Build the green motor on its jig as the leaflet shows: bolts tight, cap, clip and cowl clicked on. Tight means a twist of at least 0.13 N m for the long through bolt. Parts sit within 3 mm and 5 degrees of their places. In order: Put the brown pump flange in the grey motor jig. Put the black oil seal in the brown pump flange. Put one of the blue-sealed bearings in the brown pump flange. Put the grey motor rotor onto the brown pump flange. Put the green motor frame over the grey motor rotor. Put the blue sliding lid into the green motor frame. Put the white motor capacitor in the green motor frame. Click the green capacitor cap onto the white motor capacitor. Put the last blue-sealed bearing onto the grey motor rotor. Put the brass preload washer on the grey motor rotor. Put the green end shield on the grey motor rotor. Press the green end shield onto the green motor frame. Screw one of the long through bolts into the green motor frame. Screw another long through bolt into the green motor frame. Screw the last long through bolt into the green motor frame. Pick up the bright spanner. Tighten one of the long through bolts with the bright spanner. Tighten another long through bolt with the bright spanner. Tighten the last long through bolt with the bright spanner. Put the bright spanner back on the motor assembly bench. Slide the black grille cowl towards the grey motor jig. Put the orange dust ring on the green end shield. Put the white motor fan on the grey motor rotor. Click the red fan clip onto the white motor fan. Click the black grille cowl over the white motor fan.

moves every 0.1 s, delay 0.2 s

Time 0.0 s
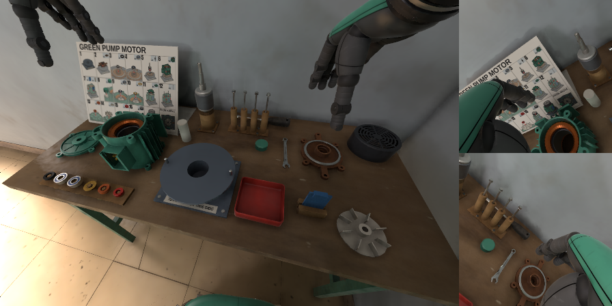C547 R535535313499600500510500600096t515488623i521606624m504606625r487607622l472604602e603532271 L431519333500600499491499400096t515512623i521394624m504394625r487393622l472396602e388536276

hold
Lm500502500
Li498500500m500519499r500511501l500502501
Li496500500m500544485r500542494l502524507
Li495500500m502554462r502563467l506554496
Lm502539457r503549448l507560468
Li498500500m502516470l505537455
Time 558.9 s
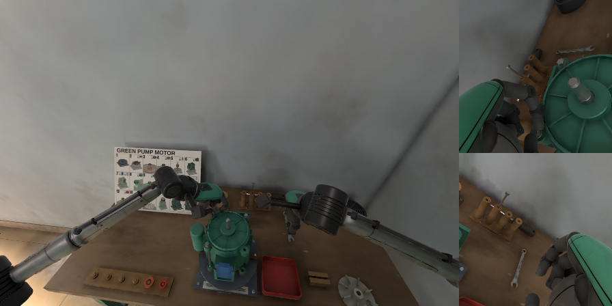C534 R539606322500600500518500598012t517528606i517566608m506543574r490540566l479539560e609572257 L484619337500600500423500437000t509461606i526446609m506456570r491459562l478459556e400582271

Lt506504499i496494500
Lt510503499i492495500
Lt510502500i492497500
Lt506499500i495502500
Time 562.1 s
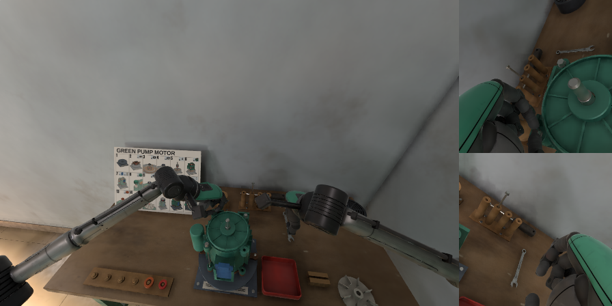C534 R539606322500600500518500598012t517528606i517566608m506543574r490540566l479539560e609572257 L484619337500600500423500437000t516463606i520443609m506456570r491459562l478459556e400582271

hold
hold
Lt501488494
Lt495500500i506502499
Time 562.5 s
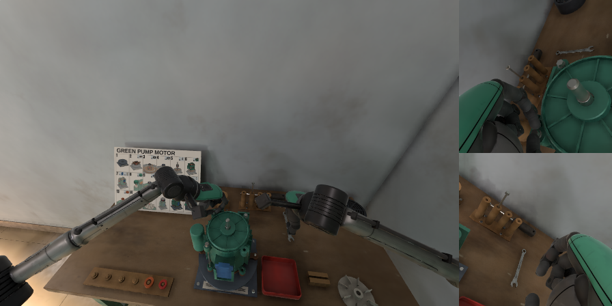C534 R539606322500600500518500598012t517528606i517566608m506543574r490540566l479539560e609572257 L484619337500600500422500437000t513462607i521443610m506456570r491459562l478459556e399582271

Lt493502499i508499499
hold
Lt501503500i501496500
Lt507503500i495494500
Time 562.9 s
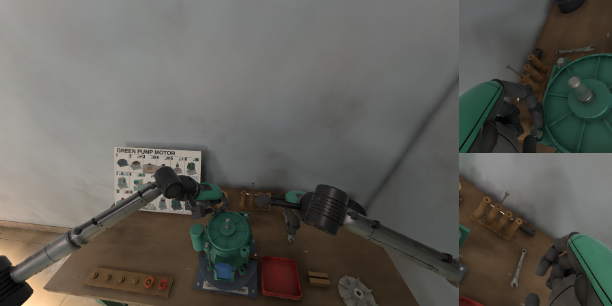C534 R539606322500600500518500598012t517528606i517566608m506543574r490540566l479539560e609572256 L484619337500600500423500437000t508463606i526444608m506456570r491459562l478459556e400582271

Lt511503500i492495500
Lt509502500i492498500
Lt505498499i496503499
Lt502493497i500509497
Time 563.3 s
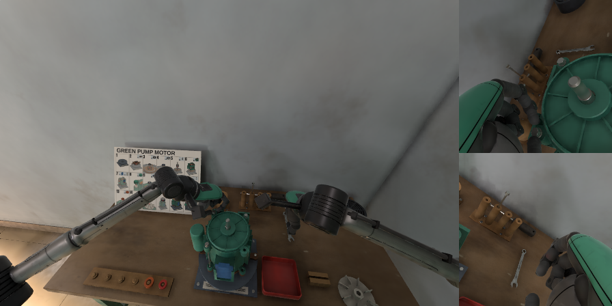C534 R539606322500600500518500598012t517528606i517566608m506543574r490540566l479539560e609572257 L484619337500600500423500437005t517467606i520438608m506456570r491459562l478459556e399582271

Lt501488496i502513496
Lt498490496i502512495
hold
hold
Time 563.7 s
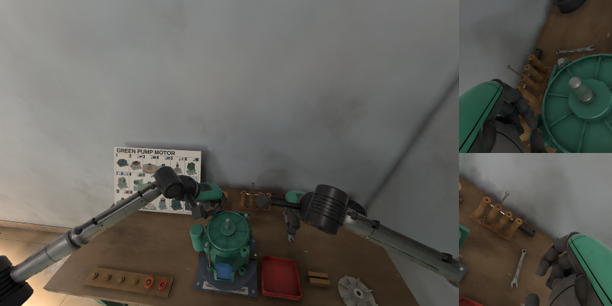C534 R539606322500600500518500598012t517528606i517566608m506543574r490540566l479539560e609572256 L484619337500600500423500437000t519464606i518442609m506456570r491459562l478459556e400582271

Lt499489494
Lt499489494i503512493
Lt499488494i503512494
Lt499487494i501513494
